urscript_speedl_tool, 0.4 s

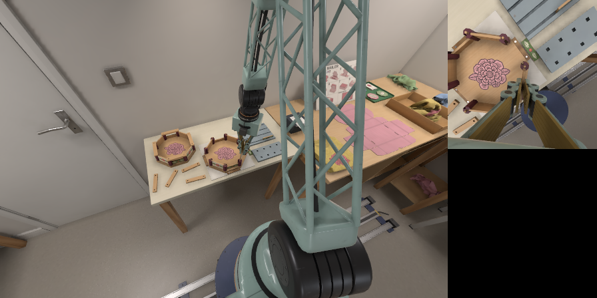R 105 700 560, 0 100 0, 91 0 -40, 5. Camera 807, 0 78 63, 100 0 0

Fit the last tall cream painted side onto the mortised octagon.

speedl(in_tool([0.001, 0.000, 0.008, 0.00, 0.00, 0.00]), a=5)
rq_move(255)
